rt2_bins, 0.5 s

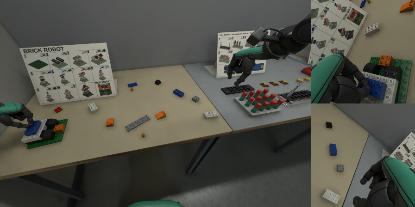R 485 -309 242, 0 0 -100, 100 10 0, 15, tips 15 25 125, 15 68 125, 6 44 75, -10 40 67, -22 39 60. L 424 510 82, 0 0 -100, -86 52 0, 0, tips 15 -40 123, 17 -52 123, 6 -44 72, -10 -40 64, -21 -39 57. Base. Head -2 40. Camera 120 -6 486, 71 -3 -70, -4 -100 0

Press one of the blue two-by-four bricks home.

0 128 128 128 128 128 128 213 128 128 128 128 128 128 128 128 128 128 128 128 128 128 128 128 128 128 128 129 128 255 128 127 127 128 129 128 128 128 124 128 128 125 128 128 126 128 128 128 128 128
